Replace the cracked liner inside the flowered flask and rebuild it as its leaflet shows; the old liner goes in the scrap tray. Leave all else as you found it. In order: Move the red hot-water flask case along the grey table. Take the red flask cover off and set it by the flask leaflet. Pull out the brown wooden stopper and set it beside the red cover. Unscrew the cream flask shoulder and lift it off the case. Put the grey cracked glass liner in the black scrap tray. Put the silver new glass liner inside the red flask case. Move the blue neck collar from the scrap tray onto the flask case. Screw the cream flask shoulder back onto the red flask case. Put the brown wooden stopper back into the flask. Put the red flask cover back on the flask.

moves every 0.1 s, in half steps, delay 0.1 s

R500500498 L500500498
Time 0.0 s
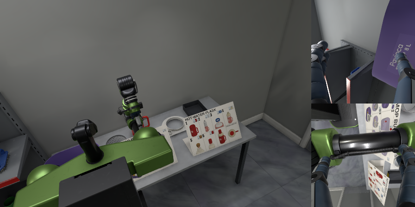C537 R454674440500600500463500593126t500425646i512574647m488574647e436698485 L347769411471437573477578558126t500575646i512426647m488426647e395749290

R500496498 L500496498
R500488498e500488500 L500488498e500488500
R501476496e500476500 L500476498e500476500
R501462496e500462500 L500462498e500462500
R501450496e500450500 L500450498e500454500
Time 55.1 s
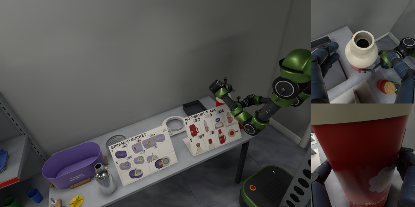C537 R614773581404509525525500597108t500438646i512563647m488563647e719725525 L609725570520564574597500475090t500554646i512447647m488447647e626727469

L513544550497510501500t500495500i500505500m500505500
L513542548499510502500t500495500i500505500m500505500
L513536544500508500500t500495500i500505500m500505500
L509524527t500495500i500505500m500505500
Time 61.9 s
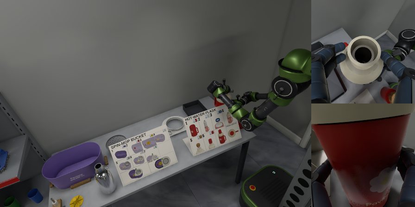C537 R615772581401510506506500600108t500439646i512564647m488564647e713719536 L611734581525564573595500468066t500542645i512459647m488459646e625725476

L503498497
hold
Lt500492500i500508500m500508500
L501498498500498500500t500497500i500502500m500502500
L501498498500496500500t500486498i500511499m500511499
R501498498500502500500 L503498499500494500500t500499500i500505500m500505500
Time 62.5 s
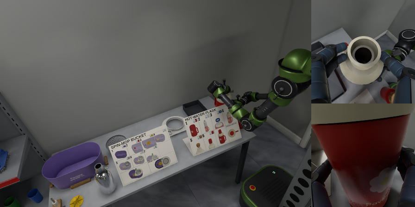C537 R615772581401510506506500600108t500439646i512564647m488564647e713719536 L612734580525564573595500468058t500538646i512463647m488463646e625725475

L503498497500492500500t500501500i500505500m500505500
R503498497500504500500 L503498497500486500500t500493500i500505500m500504500
R501498498500506500500 L505498498499468502500t500477494i500514497m500514497
R501498496500512500500 L507500498499444502500t500465488i500523494m500523494
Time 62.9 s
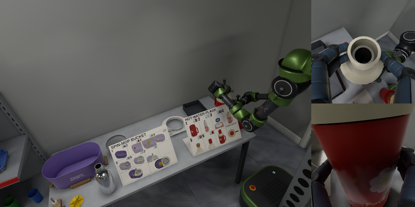C537 R615772581401510507507500600108t500439646i512564647m488564647e714720535 L612734580520564574597500474053t500537646i512467647m488467646e627726473

R501498496500518500500 L511500498499422502500t500463486i500527492m500526492
R504498495500520500500 L511498498500410500500i500528492m500528492
R504498495502520501500 L511498500502406501500i500529491
R503498497502520501500 L510498502502404501500
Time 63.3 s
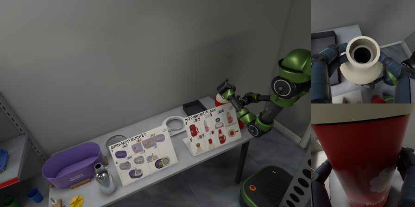C537 R614772581402510515515500599108t500439646i512564647m488564647e716723530 L612734580492566575599501510049t500533644i512467647m488467646e635730464

R503498497500522500500 L507500503502404501500
R503498497500522500500 L509500504502404501500
R503498497500522500500 L509500506504406501500
R504498500502522501500 L508500507504406501500
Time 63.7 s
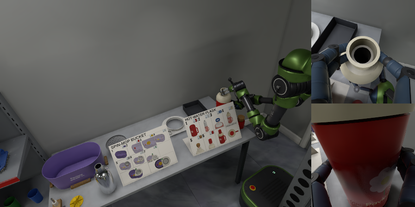C537 R614772580404511527527500596108t500439646i512564647m488564647e721727522 L613734580449566556574501567049t500533644i512467646m488467646e642731460

R504498500502522501500 L505500508504406501500
R504498500502524501500 L505498508502404501500
R504498500500522500500 L503498508501412503500
R504498500500518500500 L502498505501428503500
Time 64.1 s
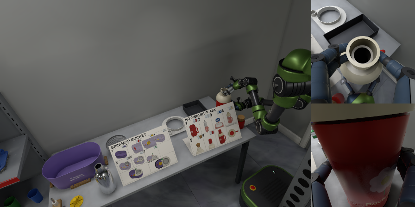C537 R614772580407510536536500593108t500439646i512564647m488564647e723728518 L613734581429565527536501593049t500533644i512467646m488467646e645729469

L501498503501452503500
L500498500502474501500
hold
hold
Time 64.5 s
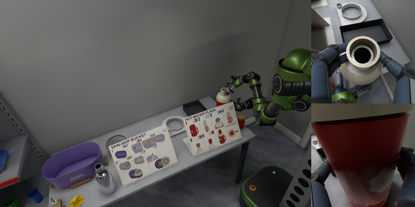C537 R614772581410511543543499590108t500439646i512564647m488564647e725729515 L614734582424565502503500600049t500533644i512467646m488467646e648725481

hold
L497498497500502500500t500472491i500523494m500523494
L497498497500504500500t500489498i500509499m500509499
L497498497500506500500t500501500i500499500m500499500
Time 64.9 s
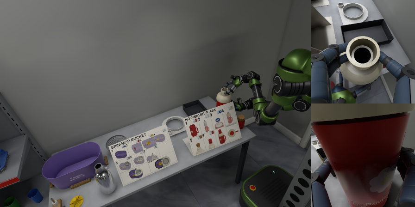C537 R614772581410511543543499590108t500439646i512564647m488564647e725729515 L614734582424565502502500600050t500534644i512467647m488467646e648725481

L498498495500508500500t500502500i500498500m500498500
R502498501500498500500 L498500495500518500500t500502500i500497500m500497500
R502498501500494500500 L498500495500532500500t500503500i500496500m500496500
R502496501500488500500 L497502490500560500500t500505500i500494500m500493500
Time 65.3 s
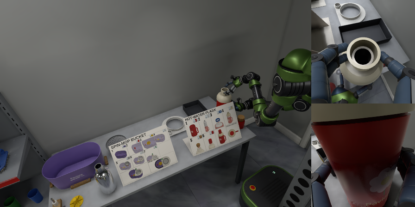C537 R615773581410511543543500590108t500439646i512564647m488564647e725729515 L614734582424565507509500600056t500538645i512464647m488465646e647725480

R502496501500482500500 L496500488500586500500t500506501m500495500
R502496501500478500500 L493498484500602500500t500503501
R501496503500476500500 L492496486502608501500
R501498503502476501500 L493494491503610499500
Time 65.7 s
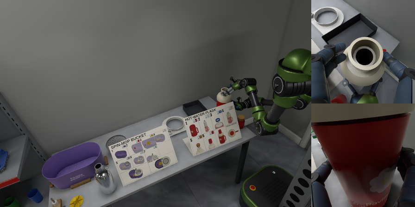C537 R615772581406511533533500594108t500439646i512564647m488564647e723728519 L613735581436565540554502584066t500543645i512459647m488460646e644730465

R501498503500476500500 L492496493503614499500
R501498503500476500500 L493494495503618499500
R501498503500474500500 L491494496505626498500
R501498503500472500500 L490492498503630497500
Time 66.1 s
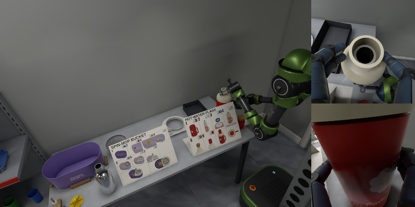C537 R615772581403510520520500598108t500439646i512564647m488564647e719725526 L612735580473566570594502534066t500542646i512459647m488459646e639731459

R501498503500476500500 L488490498503612497500
R501498503500482500500 L490490498503586497500
L495492496501552498500
hold
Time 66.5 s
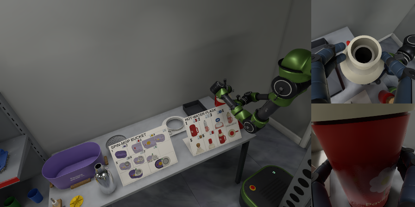C537 R615772582401510507507500600108t500439646i512564647m488564647e714720535 L611734581520564574597500474066t500542646i512459647m488459646e628726472

hold
hold
hold
hold
L502500501500498500500t500493500i500508500m500508500
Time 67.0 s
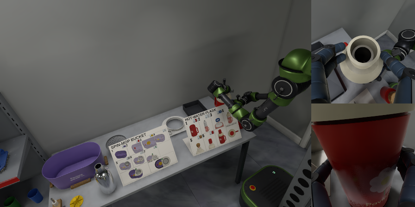C537 R615772582401510506506500600108t500439646i512564647m488564647e713719537 L612734580525564572595500468066t500542646i512459647m488459646e625725476

L503500499500496500500t500497500i500502500m500503500
L503498499500494500500t500485498i500511499m500511499
L503498499500494500500t500495500i500505500m500505500
R501496496500502500500 L503498499500488500500t500501500i500505500m500505500
